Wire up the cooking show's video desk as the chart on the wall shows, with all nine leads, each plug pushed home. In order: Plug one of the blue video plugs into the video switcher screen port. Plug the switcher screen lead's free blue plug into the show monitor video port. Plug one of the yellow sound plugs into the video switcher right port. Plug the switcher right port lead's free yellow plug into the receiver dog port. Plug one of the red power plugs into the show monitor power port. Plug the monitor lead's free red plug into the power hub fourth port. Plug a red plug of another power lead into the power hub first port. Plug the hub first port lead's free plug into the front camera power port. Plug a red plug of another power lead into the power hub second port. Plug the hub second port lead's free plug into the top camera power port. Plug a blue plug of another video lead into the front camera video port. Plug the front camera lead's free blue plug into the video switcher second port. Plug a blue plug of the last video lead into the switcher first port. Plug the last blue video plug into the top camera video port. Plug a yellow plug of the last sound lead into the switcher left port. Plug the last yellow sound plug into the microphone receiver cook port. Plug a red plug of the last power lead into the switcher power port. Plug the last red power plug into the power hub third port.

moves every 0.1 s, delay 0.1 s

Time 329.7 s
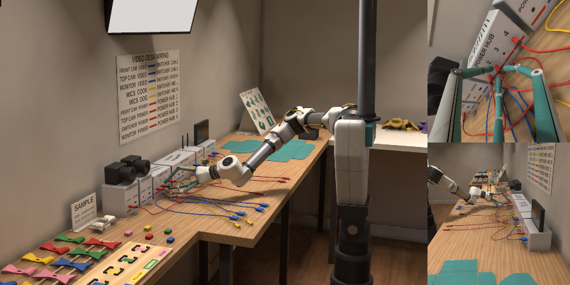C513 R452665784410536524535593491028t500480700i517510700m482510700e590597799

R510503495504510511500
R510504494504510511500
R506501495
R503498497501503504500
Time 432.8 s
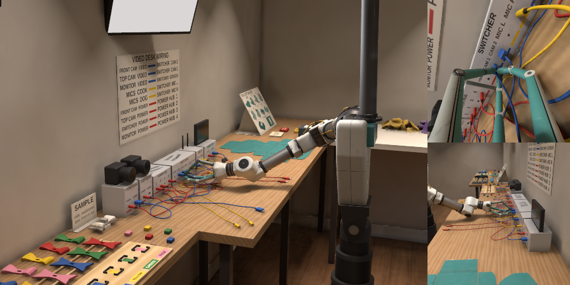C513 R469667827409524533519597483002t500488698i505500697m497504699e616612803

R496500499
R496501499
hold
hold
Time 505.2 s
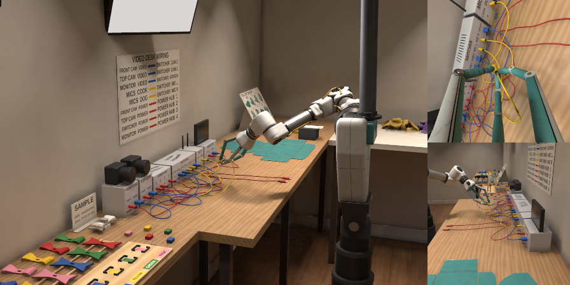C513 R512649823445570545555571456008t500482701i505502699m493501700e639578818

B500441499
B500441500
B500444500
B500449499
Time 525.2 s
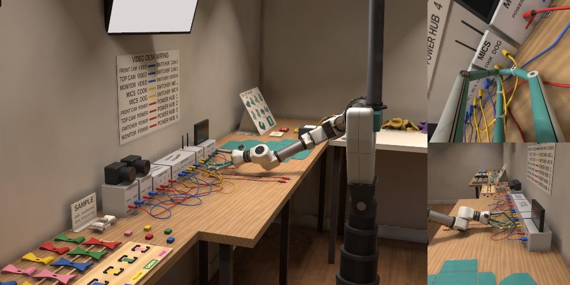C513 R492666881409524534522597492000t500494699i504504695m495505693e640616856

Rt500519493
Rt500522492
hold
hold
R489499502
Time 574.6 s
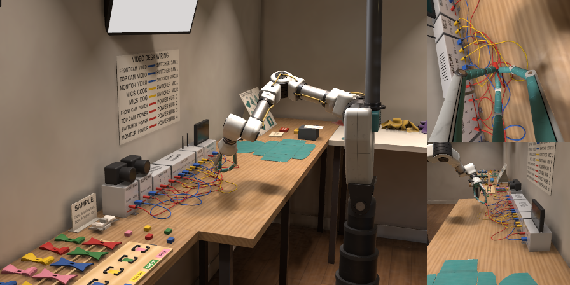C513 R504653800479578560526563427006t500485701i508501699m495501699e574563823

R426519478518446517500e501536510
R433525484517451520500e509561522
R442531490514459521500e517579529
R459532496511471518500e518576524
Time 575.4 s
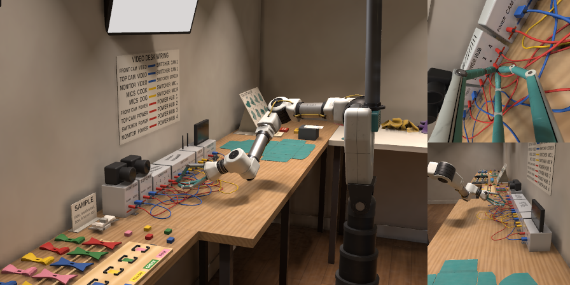C513 R464665790416544533541590484006t500485701i509501699m496501699e576592828

hold
hold
hold
R496500501502499504500e504512502
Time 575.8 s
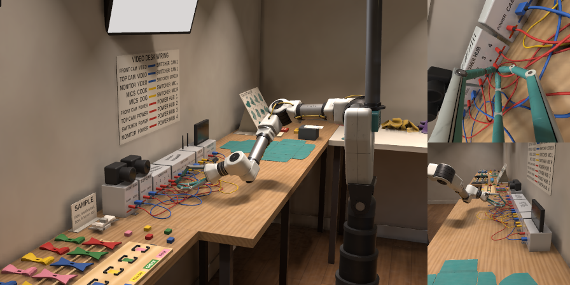C513 R464666790415542532540591485006t500485701i509501699m496501699e576594829

R492501503503498507500e506522502
R490502504504497509500e507526502
R491501504503497509500
R494501502503497507500
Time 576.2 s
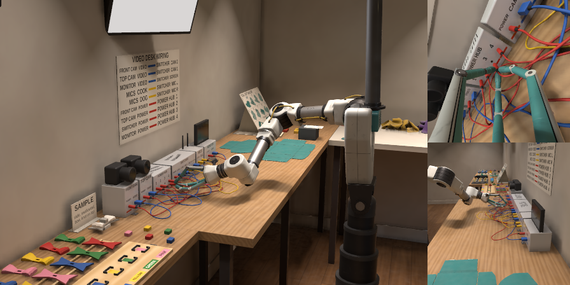C513 R461666791412537531535593488006t500485701i509501699m496501699e578599829

R496500501
hold
hold
hold
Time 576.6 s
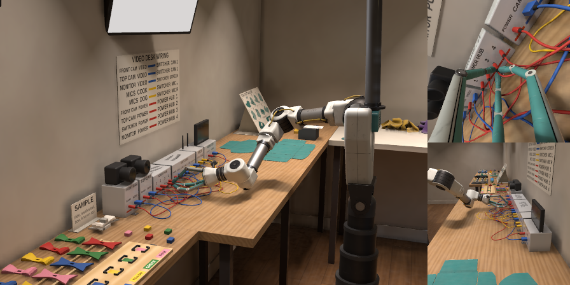C513 R459666792410531530529595491006t500485701i509501699m496501699e578602829

hold
R499500498
R498501497
R496501497
R495501498
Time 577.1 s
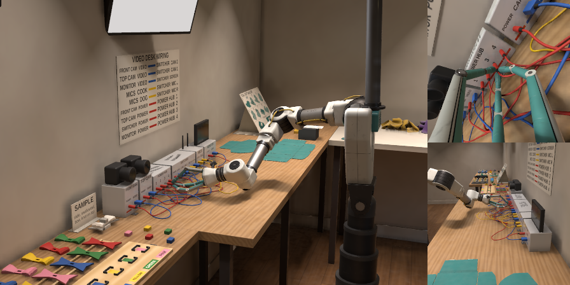C513 R459667791410531530529595491006t500485701i509501699m496501699e578602829

R495501499
R496501499
R497499499i496503500m498504502
R498498500m497506502
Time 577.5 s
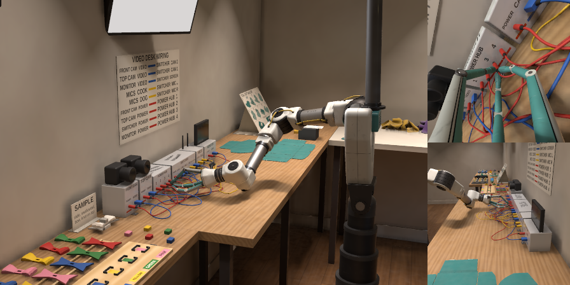C513 R457667791410531530529595491006t500486700i509501699m496501699e577603828

R498497501t500505499i496500500m496506503
Rt500501500i496495499m498502501
R499497500t500499500i496495498m501498499
Ri496496498m502496498
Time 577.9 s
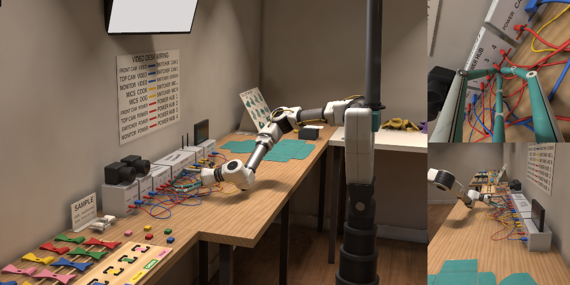C513 R457667792410531530529595491009t500490700i509507701m492507701e577602828

hold
hold
R500495500i497498499m502498499
R500493501i497499500m503497499
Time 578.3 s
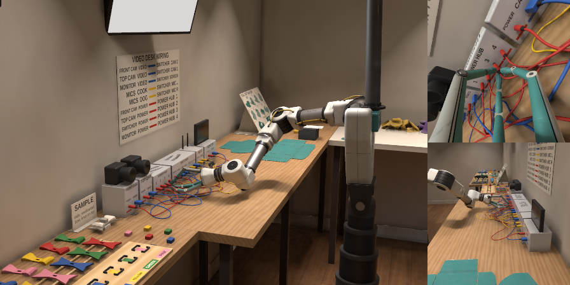C513 R457667792410531530529595491007t500488700i508506700m493504700e577602828

R499493502i497500500m504496499
R498495501t500503500m505495498
R498497501t500504499m505494498
R498497501t500505498i497500499m505494497
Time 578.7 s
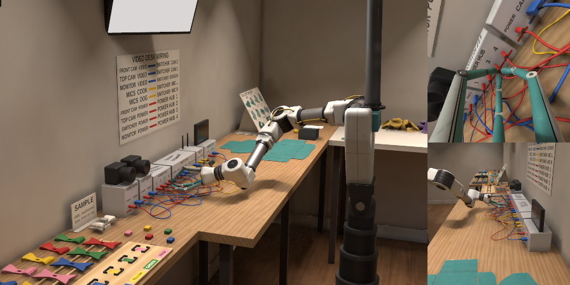C513 R457666792410531530530595491006t500489700i508508701m495504700e578602829

R498497501
R497497500
hold
hold
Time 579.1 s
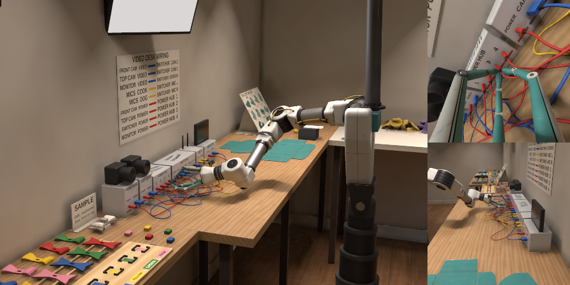C513 R457666793410531530529595491004t500491698i507510701m497501698e578602829

R499499500i498499499m497503501
Ri498500500
R499499500i498501500m498502501
hold
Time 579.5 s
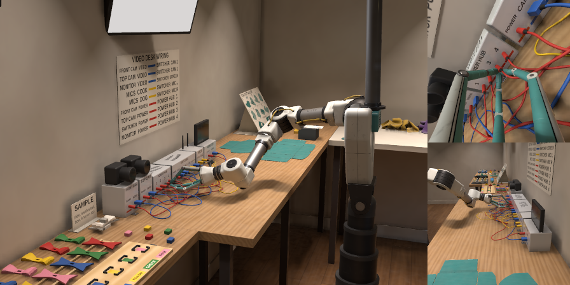C513 R456666793410531530529595491004t500493698i506511700m495504699e578602829

R500498500t500503500i498500500
Rt500505499i498501500
Rt500505498
Ri498501500
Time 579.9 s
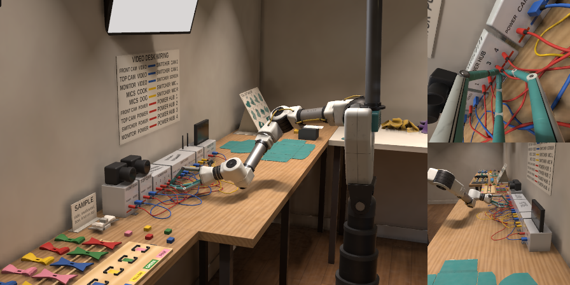C513 R456665793410531530529595491004t500496698i504513701m494505699e578601829

R500499499i498501500
Ri498501500m500498500
hold
hold
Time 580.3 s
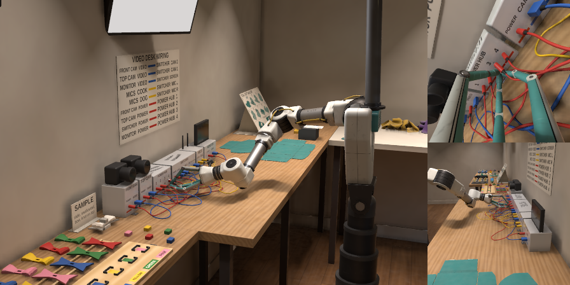C513 R456665793410531530529595491004t500497697i502515701m494505700e578601829

hold
R504494497
R509490496
R518482494
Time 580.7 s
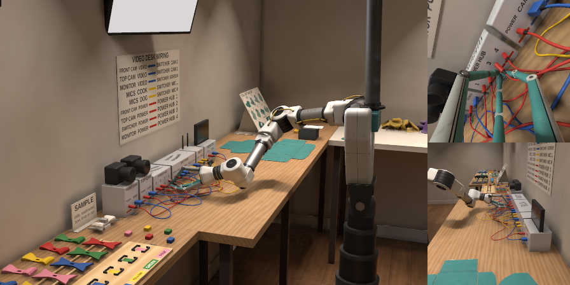C513 R456665793410531530529595491005t500497697i502515701m494505700e578601829

R527477493
R535475492e513485516
R539477491500500499500
R542481490
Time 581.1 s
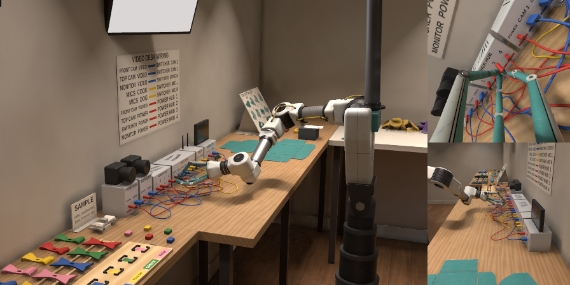C513 R465658791410531529529595491005t500497697i502515701m494505700e581598833

R543485489499500498500
R544490488499500498500
R544492487499500498500
R544494486499501497500e510498509
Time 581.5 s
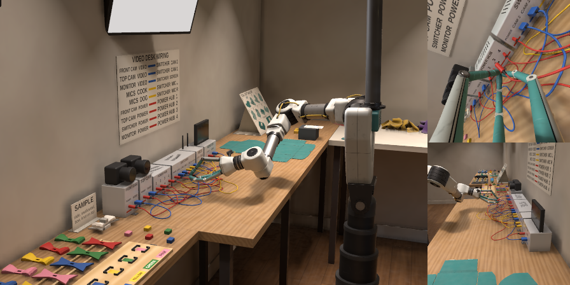C513 R479654788410533529531594490005t500497697i502515701m494505700e586595838

R544496486499501497500e509498508
R544497485499500497500
R543499485499500496500
R543500484499500496500
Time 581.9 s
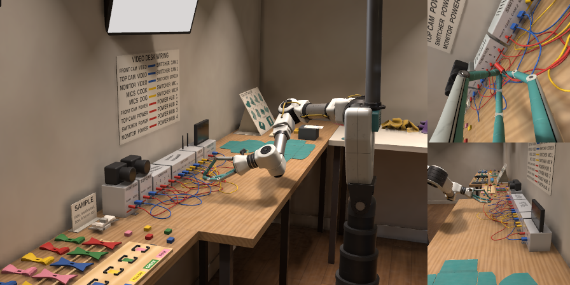C513 R493653784411536529534593489005t500497697i502515701m494505700e589595840

R542501483499500496500e508513504
R540501483499500496500e510520504
R536501485499500496500e510520503
R529500488499501497500
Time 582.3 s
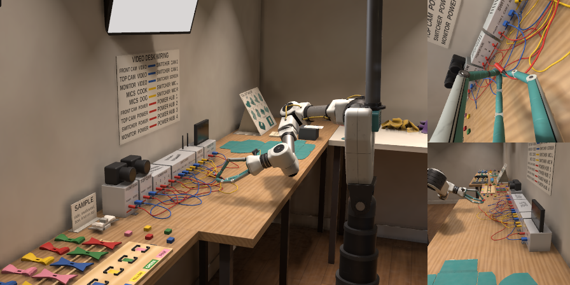C513 R506654779413541528539591487005t500497697i502515701m494505700e591598842

R521501491
R512501493
R506500496500500499500
hold
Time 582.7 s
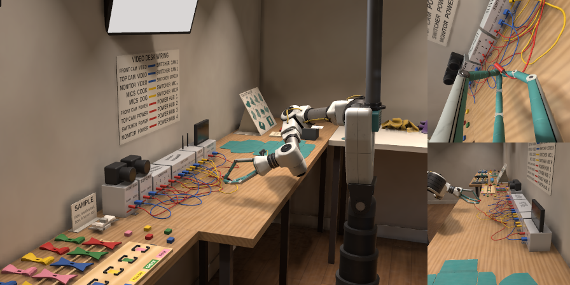C513 R513655776414543528541590487005t500497697i502515701m494505700e592603841

hold
hold
R503501499499505498500
R505503499498511496500
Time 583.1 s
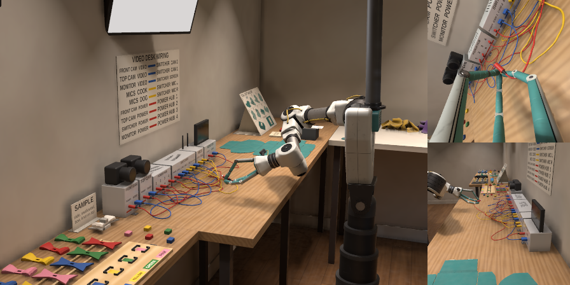C513 R513655776415544528541590486005t500497697i502515701m494505700e592603842

R509507500497523494500
R512509500496531492500e463514463
R512509499495531492500e451477458
R510505499497527494500e450448461
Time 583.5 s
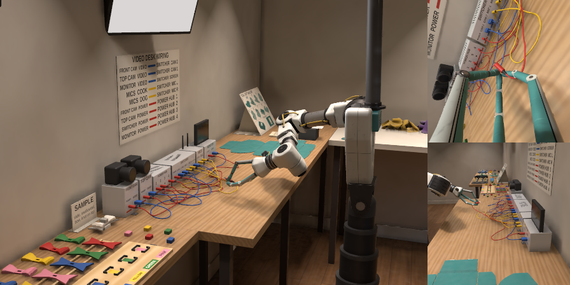C513 R517658778427551545543586472005t500497697i502515701m494505700e585607835

R508502502498523496500e458440466
R508502504498521496500e470451471
R508503504497523496500e476461472
R509504505496530496500e477465468
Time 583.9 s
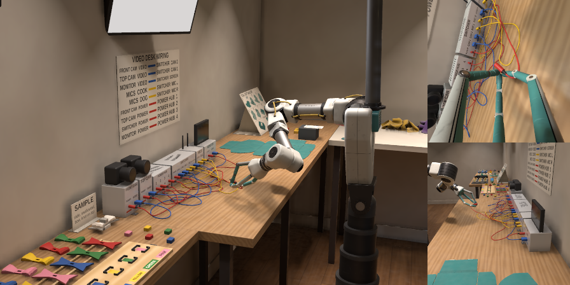C513 R520660780443555561538583459005t500497697i502515701m494505700e571592822

R510505505495538497500e478469466
R510504506494543497500e481470466
R511504507494545497500e485468469
R511504508494545498500e488467471
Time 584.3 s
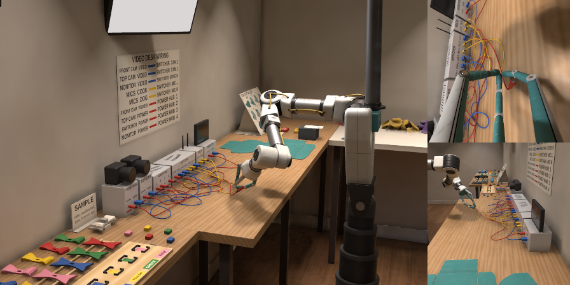C513 R525663783473560575520580443004t500497697i502515701m494505700e563582811

R511504509494545499500e491465473
R510503510495546500500e494465476
R509502511495546501500e497477485
R509502512495546501500e501493500
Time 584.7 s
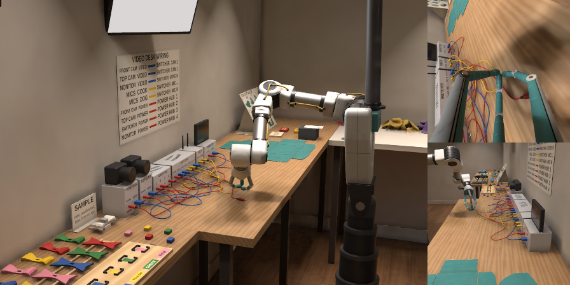C513 R531665787512565575489576436004t500497697i502515701m494505700e560570802

R509502513496545502500e503506510
R510502514496545502500e506512519
R509501514497545502500e508513522
R510501515497545502500e511511526
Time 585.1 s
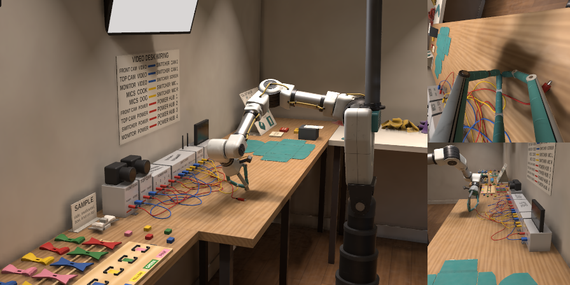C513 R535666790545569557456573447004t500497696i502515701m494505700e560569803

R510502516498545502500e514510529
R511501516499545503500e516506531
R511501516499545503500
R512500515499545503500
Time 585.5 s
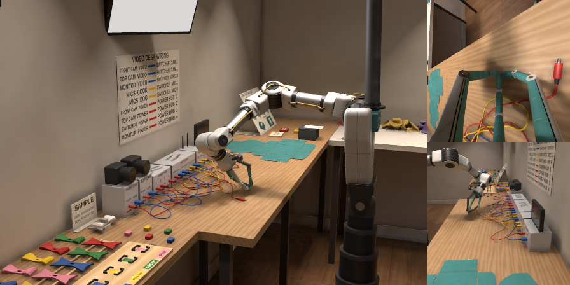C513 R540667793565571526434570474004t500497696i502515701m494505700e564572812

R511500515499544503500
R511500514500541502500
R510499512500535502500
R508499509500527501500
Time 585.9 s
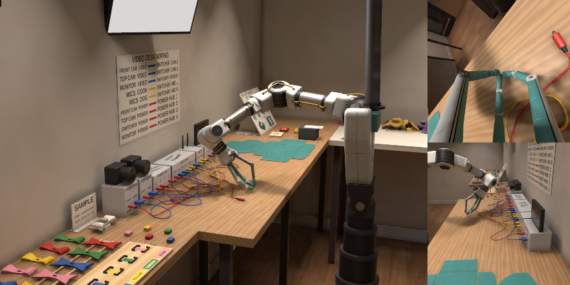C513 R544667796567574493427568508004t500497696i502515701m494505700e573573825

R506498505500519501500
hold
hold
R501499499
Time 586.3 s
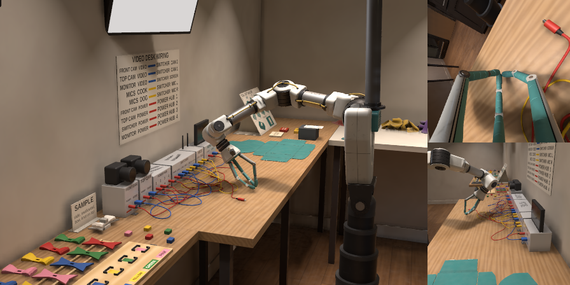C513 R545667798564574479429567523004t500497696i502515701m494505700e579573832

hold
hold
R499490496501501502500
R496481490503502507500
R486471475507506518500
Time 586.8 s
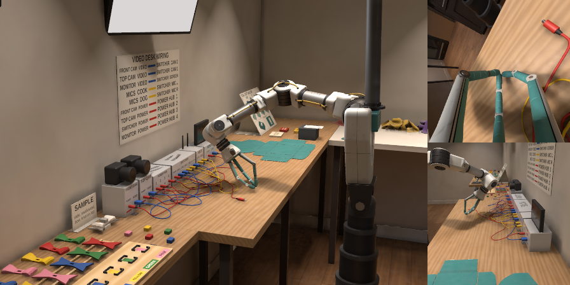C513 R545666797563575479429566524004t500497696i502515701m494505700e580573833

R478467459512509529500
R470473445517513538500e521447503
R466483437519514540500e512448492
R468501440517513536500e498461482
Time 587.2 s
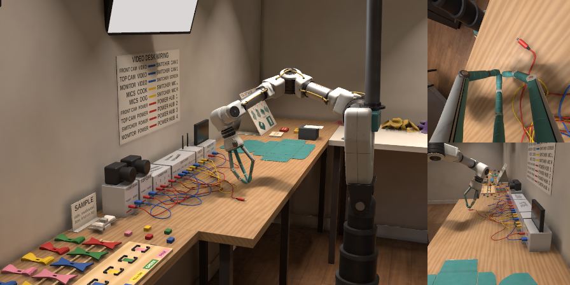C513 R535659786534593486416537539004t500497696i502515701m494505700e586560835

R473516449513511528500
R483525465507508518500
R490525480
R497517492501502504500
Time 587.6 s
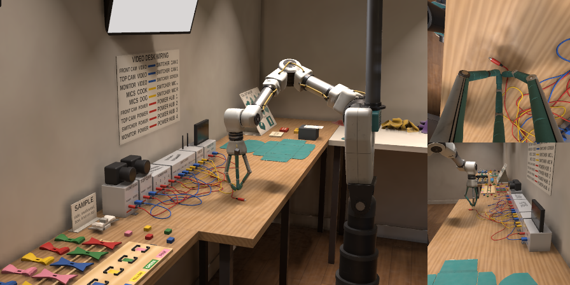C513 R525664771504600498415504552004t500497696i502515701m494505700e583550828

hold
R501503499
hold
hold
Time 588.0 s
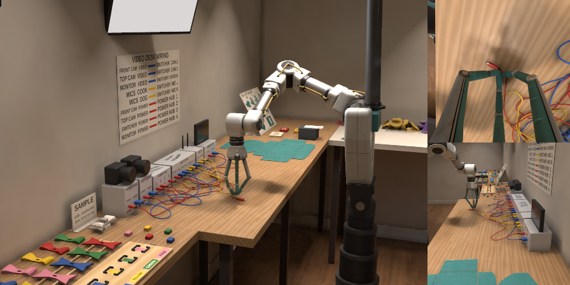C513 R524668770502600499415503553004t500497696i502515701m494505700e581551827

R500499499
hold
hold
R500498499
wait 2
Rt500492502i508495500m495501499
R500499498
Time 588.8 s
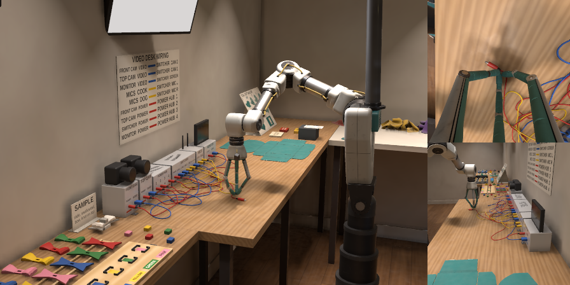C513 R524668770502600499415503553004t500497696i502515701m494505700e581552827

Rt500492501i508495499m495502499
Rt500493501i506498499m494504501
Rt500493501i505500499m494504501
Rt500492501i506502500
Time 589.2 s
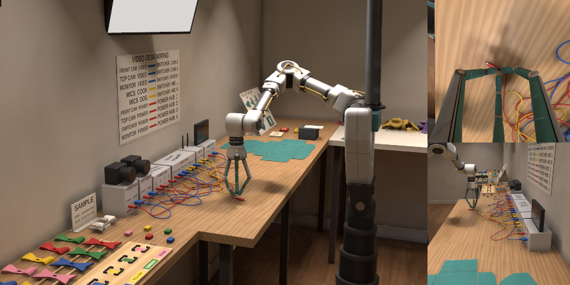C513 R524667770502600499415503553015t500487698i512508700m487507699e581552827

Rt500493501i504502500
Rt500493501
Rt500493500
Rt500494500
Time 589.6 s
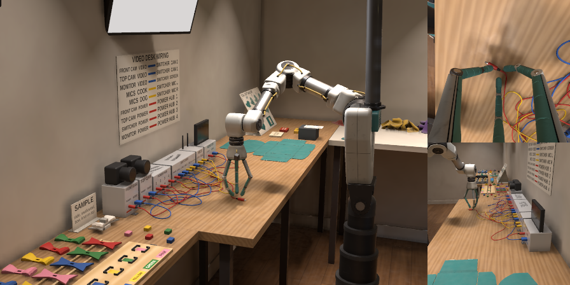C513 R524668770502600499415503553029t500477700i517510700m483510700e581552827

Rt500493500
Rt500493500
Rt500493500
Rt500493500
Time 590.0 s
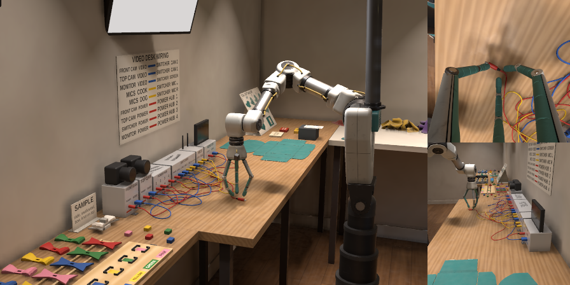C513 R524668770502600499415503553035t500468700i517510700m483510700e581552827

Rt500495500
hold
hold
hold
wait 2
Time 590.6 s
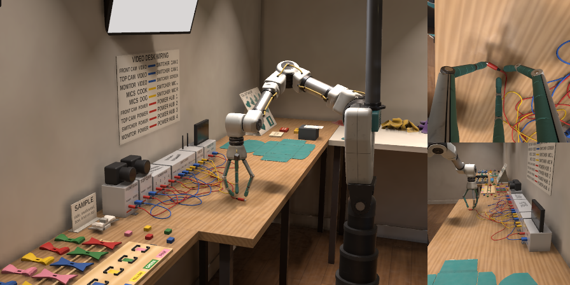C513 R524668770502600499415503553040t500460700i517510700m483510700e581552827

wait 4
R500503500500501500500
R500507500
R500510500
R500509499
R501506498
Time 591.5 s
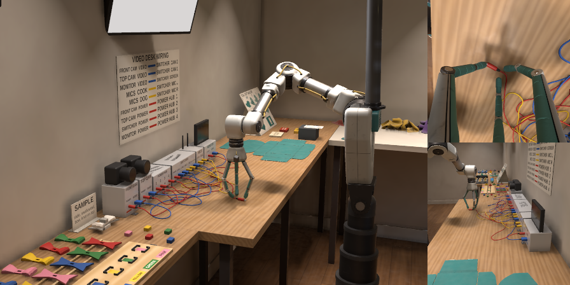C513 R524670770502600499416503554040t500460700i517510700m483510700e580553827

R502504498
R502503498
R502503498t500499500
hold
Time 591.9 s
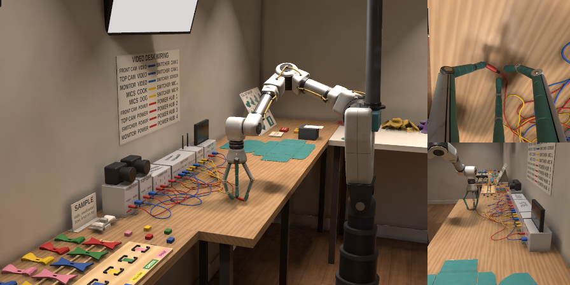C513 R524672770502600499416503554041t500460700i517510700m483510700e580554827

Rt500500499
hold
Rt500501499
Rt500502500
